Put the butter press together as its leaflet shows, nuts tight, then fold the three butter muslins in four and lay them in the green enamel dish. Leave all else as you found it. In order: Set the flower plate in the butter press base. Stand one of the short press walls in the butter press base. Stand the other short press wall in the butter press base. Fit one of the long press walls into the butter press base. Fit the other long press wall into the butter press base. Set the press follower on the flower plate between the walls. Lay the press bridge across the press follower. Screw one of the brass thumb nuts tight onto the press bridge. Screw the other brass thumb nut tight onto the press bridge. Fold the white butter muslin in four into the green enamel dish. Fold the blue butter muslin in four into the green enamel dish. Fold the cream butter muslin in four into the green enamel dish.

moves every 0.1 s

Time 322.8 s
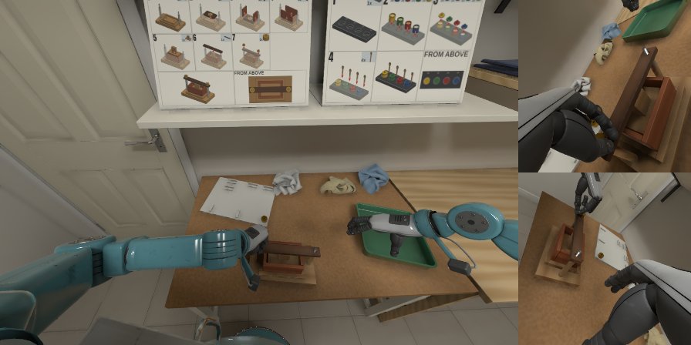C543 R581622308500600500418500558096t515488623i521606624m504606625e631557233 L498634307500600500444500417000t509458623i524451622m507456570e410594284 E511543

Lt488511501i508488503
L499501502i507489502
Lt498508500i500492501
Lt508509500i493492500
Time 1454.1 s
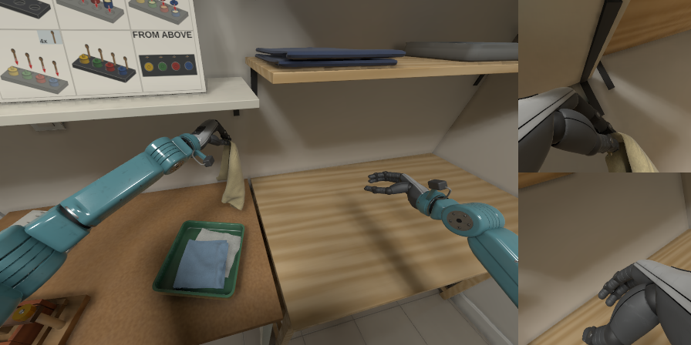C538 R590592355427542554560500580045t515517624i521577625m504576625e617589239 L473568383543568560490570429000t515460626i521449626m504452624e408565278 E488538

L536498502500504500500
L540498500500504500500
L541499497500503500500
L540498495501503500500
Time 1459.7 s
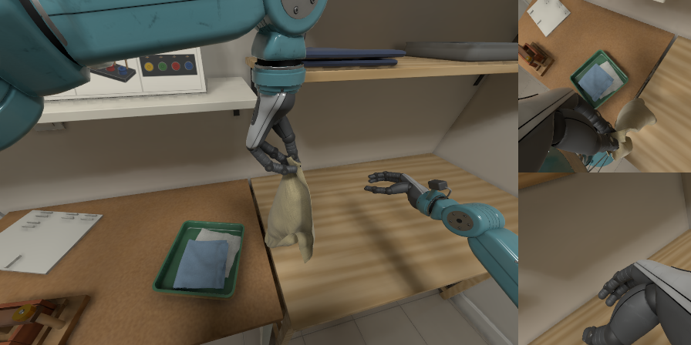C538 R590592355427542554560500580045t515517624i521577625m504576625e617589239 L514545315562579501579438496000t516459626i521448626m504452624e443503280 E488538

L499501498499493495500
L498500499499493495500
L499500499499494496500
L499500499499495497500
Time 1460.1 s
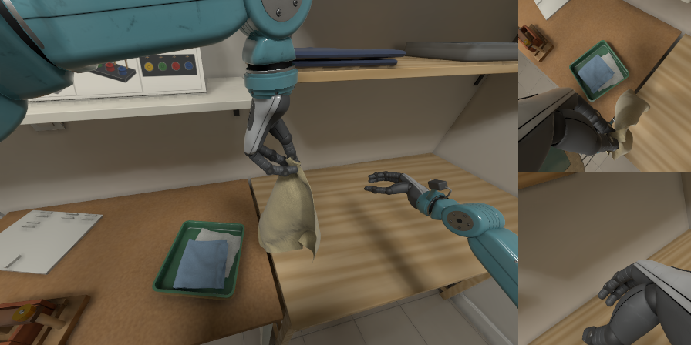C538 R590592355427542554560500580045t515517624i521577625m504576625e617589239 L514545315567574506574433505000t516459626i521448626m504452624e439503280 E488538

L500500499499496497500e495497498
L500500499500496497500
L500500500500497498500
L499500500500498498500
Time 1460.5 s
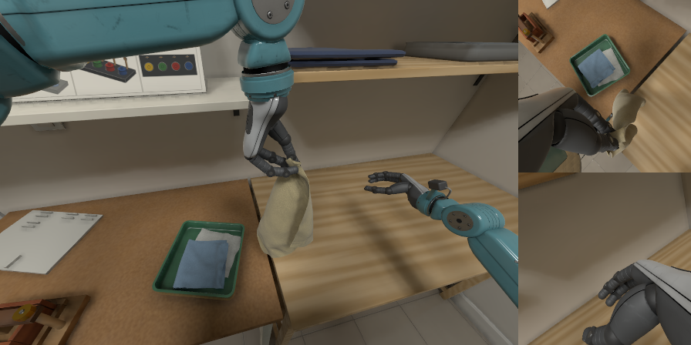C538 R590592355427542554560500580045t515517624i521577625m504576625e617589239 L514545315569572510571430509000t516459626i521448626m504452624e437503279 E488538

hold
L500500500
hold
hold
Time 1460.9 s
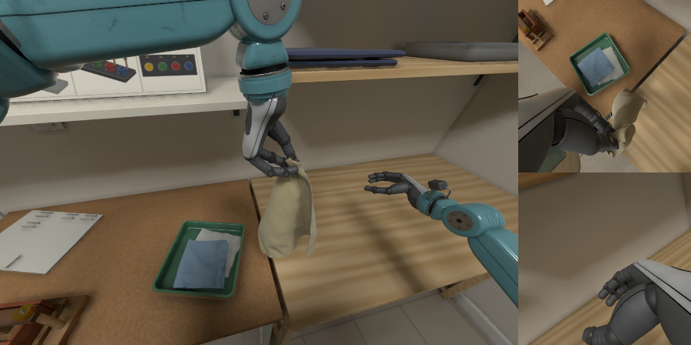C538 R590592355427542554560500580045t515517624i521577625m504576625e617589239 L514545315570571510570429510000t516459626i521448626m504452624e436503279 E488538

hold
hold
hold
hold
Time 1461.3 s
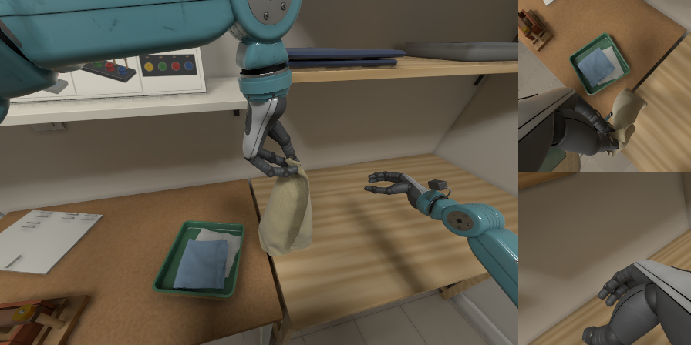C538 R590592355427542554560500580045t515517624i521577625m504576625e617589239 L514545315570571510570429510000t516459626i521448626m504452624e436503279 E488538

hold
hold
hold
hold
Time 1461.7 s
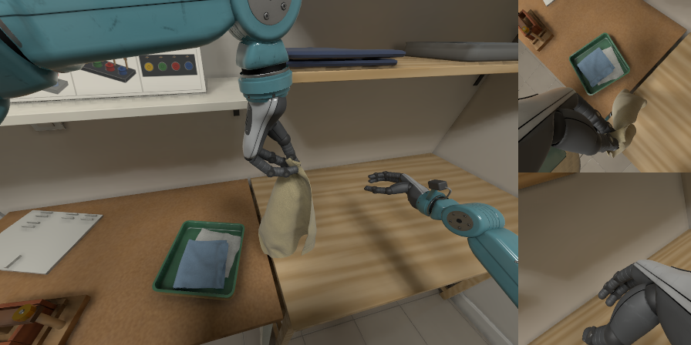C538 R590592355427542554560500580045t515517624i521577625m504576625e617589239 L514545315570571510570429510000t516459626i521448626m504452624e436503279 E488538

hold
hold
hold
hold
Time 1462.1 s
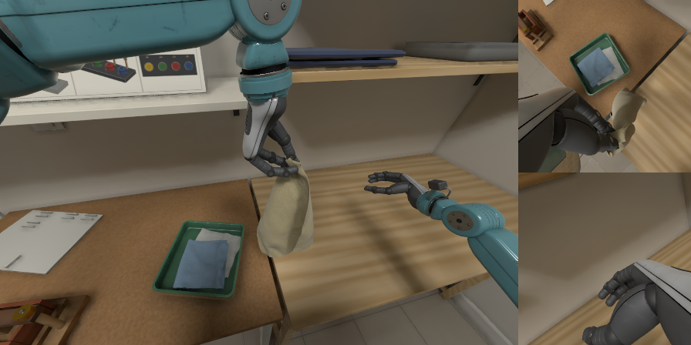C538 R590592355427542554560500580045t515517624i521577625m504576625e617589239 L514545315570571510570429510000t516459626i521448626m504452624e436503279 E488538

hold
hold
hold
hold
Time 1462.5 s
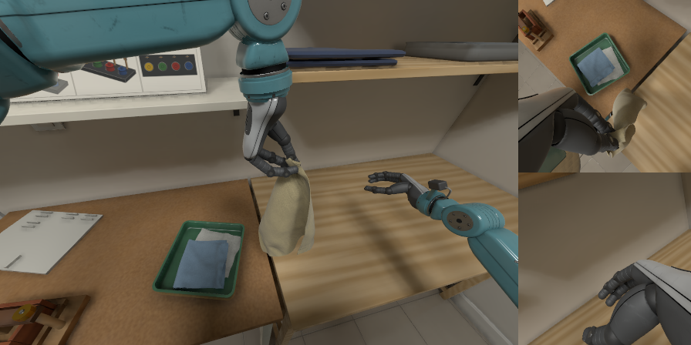C538 R590592355427542554560500580045t515517624i521577625m504576625e617589239 L514545315570571510570429510000t516459626i521448626m504452624e436503279 E488538

hold
hold
hold
hold
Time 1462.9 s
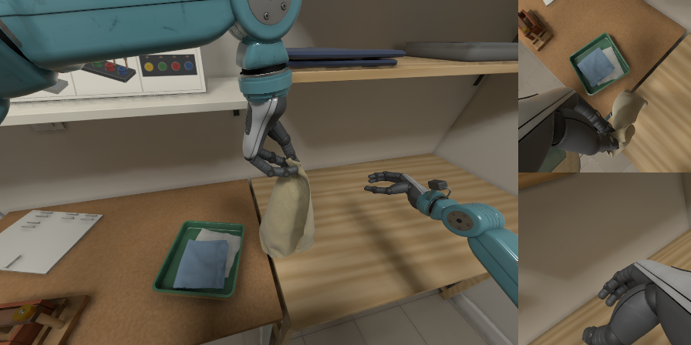C538 R590592355427542554560500580045t515517624i521577625m504576625e617589239 L514545315570571510570429510000t516459626i521448626m504452624e436503279 E488538

hold
hold
hold
hold
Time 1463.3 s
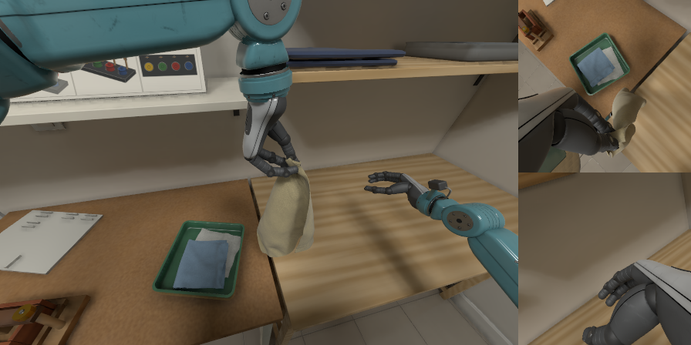C538 R590592355427542554560500580045t515517624i521577625m504576625e617589239 L514545315570571510570429510000t516459626i521448626m504452624e436503279 E488538

hold
hold
hold
hold
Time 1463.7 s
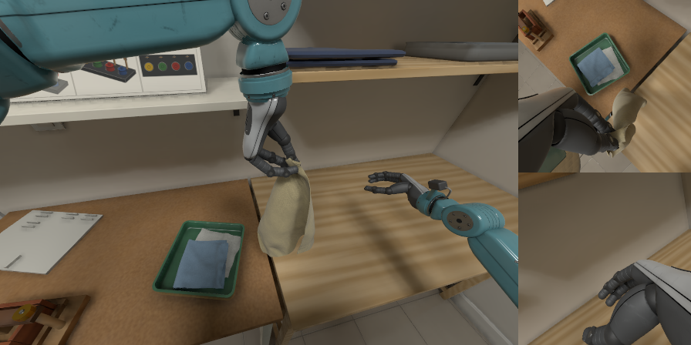C538 R590592355427542554560500580045t515517624i521577625m504576625e617589239 L514545315570571510570429510000t516459626i521448626m504452624e436503279 E488538

hold
hold
hold
Rt500502500m500499500
R498501499500498500500t500506500i500496500m500495500
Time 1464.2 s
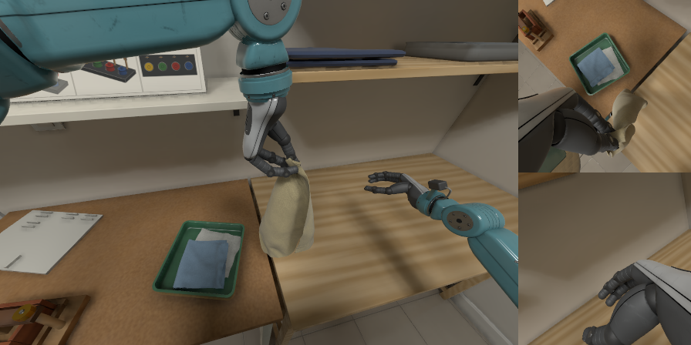C538 R590592355427542554560500580044t515517624i521577625m504576625e617589239 L514545315570571510570429510000t516459626i521448626m504452624e436503279 E488538

R496502497500496501500t500506500
R493504496501494502500t500505500i500496500m500495500
R490505495501493502500t500501500i500501500m500499500
R487506494500491503500t500507499i500496500m500497499
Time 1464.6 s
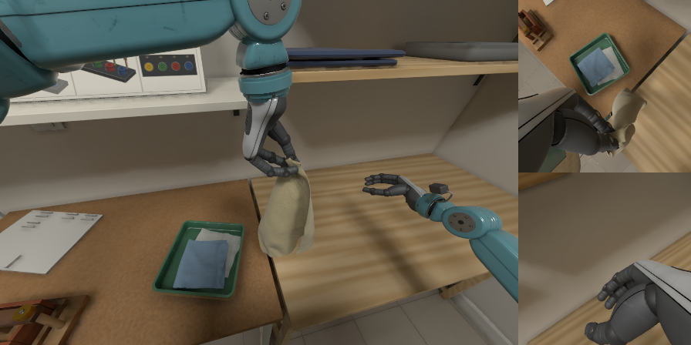C538 R587593353422540548553501585034t515523624i521573625m504571625e619587238 L514545315570571510570429510000t516459626i521448626m504452624e436503279 E488538

R485506493500489503500t500501500i500499500m500499500
R485507492501488503500t500503500i500498500m500498500
R486507492501488503500t500497500i500499500m501500500
R485507492501489504500t500498500
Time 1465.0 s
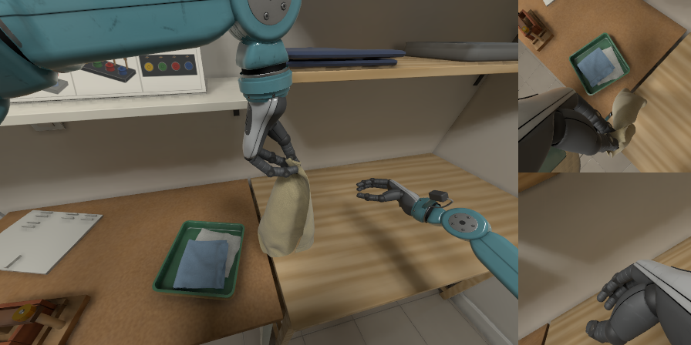C538 R580596349414536535538502592029t515526624i521571625m504569625e620586238 L514545315570571510570429510000t516459626i521448626m504452624e436503279 E488538

R484507493501489504500m500501500
R484507493501488503500
R484507493501488503500
R485507492501488504500
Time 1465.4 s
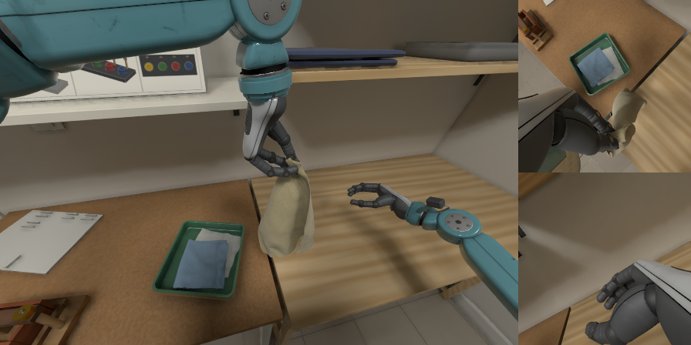C538 R573599346407531520522502598031t515524624i521570625m504570625e615591240 L514545315570571510570429510000t516459626i521448626m504452624e436503279 E488538

R484507492501488504500
R484506493501488503500
R484506493501489503500
R484507493501489503500
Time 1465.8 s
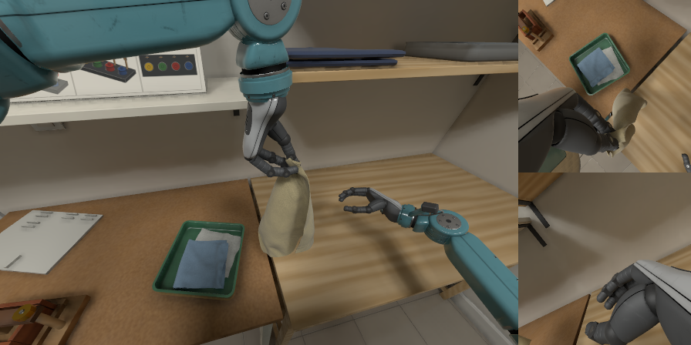C538 R566601342404526504505501600031t515524624i521570625m504570625e612595244 L514545315570571510570429510000t516459626i521448626m504452624e436503279 E488538

R484507493501488503500
R486506494500489503500
R488506494500492502500
R491504496500494502500
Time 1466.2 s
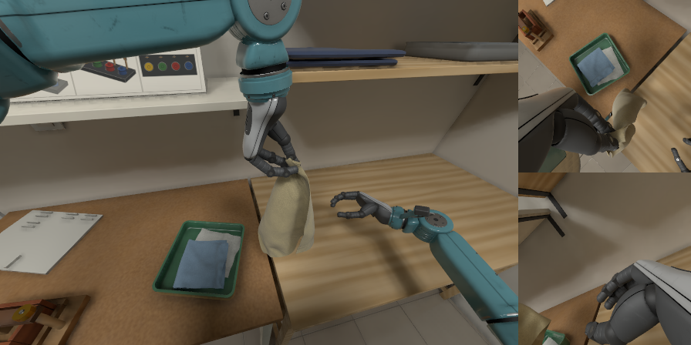C538 R560604338403522490489500599031t515524624i521570625m504570625e609597248 L514545315570571510570429510000t516459626i521448626m504452624e436503279 E488538

R494503497500495501500
hold
hold
hold
R500500500
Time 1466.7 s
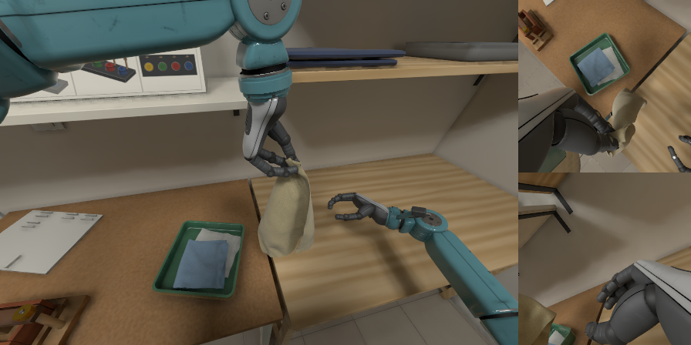C538 R559604338403521485485500599031t515524624i521570625m504570625e608598249 L514545315570571510570429510000t516459626i521448626m504452624e436503279 E488538

Rt501507499i500496500m500498500 L500500500500502500500
Rt500502500i500499500 L500500500500504500500
Rt500505500i500498500 L500500500500504501500
Rt501514497i500491498m500494499 L500500500500504501500
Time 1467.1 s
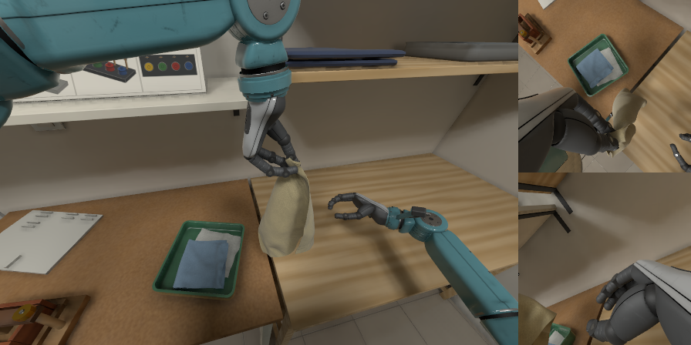C538 R559604338403521485485500599026t515527624i521568625m504568625e608598249 L514545315570571507571430507000t516459626i521448626m504452624e436503280 E488538

R499500500500499501500t500502500i500498500m500499500 L501500499500505500500
Rt500496501i500501501 L500500499500506500500
Ri500504501 L500500500500507501500
L500500500500508501500
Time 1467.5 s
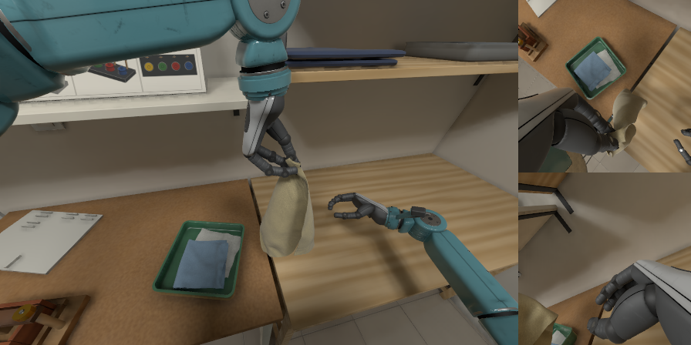C538 R558604337403520484484500599023t515529624i521566625m504567625e608598249 L514545314570572501572430500000t516459626i521448626m504452624e437504280 E488538

R499500501 L501500499500509500500
L501500500500509500500
R499500501500499500500 L501500500500509501500
L501499500500510501500
